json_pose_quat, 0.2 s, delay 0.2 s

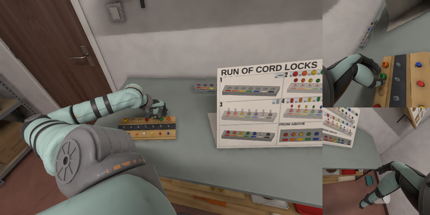R 428 -186 278, 0 0 -100, 100 0 0, 81, tips 13 -10 103, 18 89 104, 3 90 105. L 260 508 37, 0 -1 -100, -97 -26 0, 21, tips 13 -23 105, 20 -56 106, 6 -55 105. Base. Head 62 39. Camera 106 77 515, 26 68 -68, 88 -46 -13
{"right": {"position": [0.428, -0.186, 0.278], "rotation": [0.001, -0.707, -0.707, 0.001], "gripper": 0.081, "thumb": [0.013, -0.010, 0.103], "index": [0.018, 0.089, 0.104], "middle": [0.003, 0.090, 0.105]}, "left": {"position": [0.260, 0.508, 0.037], "rotation": [0.003, 0.794, -0.608, 0.000], "gripper": 0.021, "thumb": [0.013, -0.023, 0.105], "index": [0.020, -0.056, 0.106], "middle": [0.006, -0.055, 0.105]}, "base": [0.000, 0.000, 0.000], "head": [1.091, 0.688]}

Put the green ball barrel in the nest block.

{"left": {"position": [0.260, 0.507, 0.026], "rotation": [-0.001, 0.791, -0.611, 0.003], "middle": [0.006, -0.056, 0.105]}, "head": [1.089, 0.687]}
